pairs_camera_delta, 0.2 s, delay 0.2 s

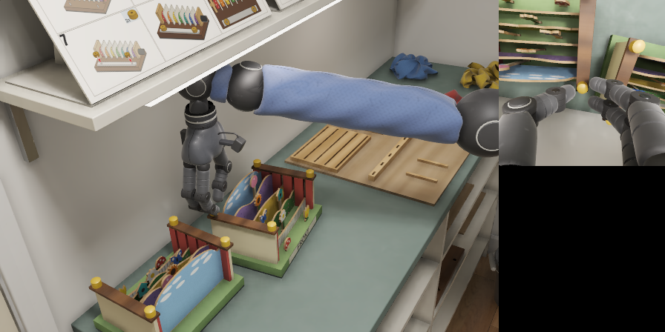R -76 68 1098, 8 85 52, -45 50 -74, 19, tips 0 -21 177, 15 20 178, -15 20 178. Base. Camera 1595, -7 -85 -52

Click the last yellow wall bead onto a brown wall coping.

position x=+0 y=+0 z=+0 grip=-11 thumb thumb_x=+0 thumb_y=+5 thumb_z=+0 index index_x=+0 index_y=-5 index_z=+0 middle middle_x=+0 middle_y=-5 middle_z=+0 | base forward=+0 left=+0 turn_left=+0.0
